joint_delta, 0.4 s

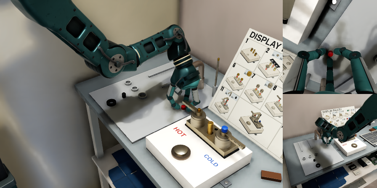R joints -2 27 62 -40 -93 -86, 525 -56 19, 0 1 -100, 6 100 0, 27, tips 0 -22 152, 19 11 152, -19 11 152. Torso joints 802. Base. Camera -131 -602 693, 52 61 -59, 74 -67 -4

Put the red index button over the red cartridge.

R498497497497507508495t500504500i497498500m503498500 B500500500
